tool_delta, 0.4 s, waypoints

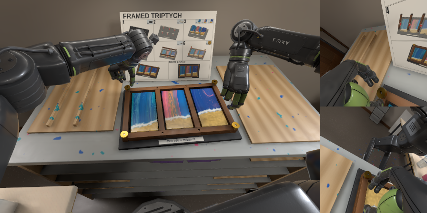R 260 405 365, 0 100 0, -16 0 -99, 32, tips 15 23 124, 24 70 125, 6 71 125, -10 40 66, -22 39 60. L -139 409 480, 0 100 0, 82 0 -57, 33, tips 15 -23 124, 24 -71 125, 6 -71 125, -10 -40 66, -21 -39 59. Base. Head -16 50. Camera 495, 0 77 64, 100 0 0

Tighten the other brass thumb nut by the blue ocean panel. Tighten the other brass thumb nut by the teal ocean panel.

R493473501501500437501t500500500i500501500m500499499r500500500l500500500 L499499500501500500500t500500500i500500500m499499500r500500500l501500500 B500500500 E501500
